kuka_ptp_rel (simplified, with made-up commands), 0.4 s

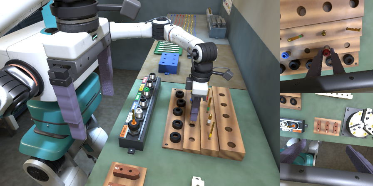R joints 140 57 -94 112 -48 113 -117, 307 -256 328, 0 0 -100, 0 -100 0, 128. L joints 92 18 -89 76 -89 92 -121, 526 74 73, 0 0 -100, 2 -100 0, 24. Torso joints 340. Base. Camera 479 -535 581, -22 79 -57, 97 25 -2

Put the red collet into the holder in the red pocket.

R: PTP_REL {A1 0.11, A2 -0.12, A3 0.06, A4 -0.28, A5 0.11, A6 0.19, A7 -0.05}
L: PTP_REL {A1 3.94, A2 12.50, A3 0.46, A4 15.64, A5 3.79, A6 2.27, A7 3.35}
L: GRIP(15.9)
SET_torso({t1 -1.6})
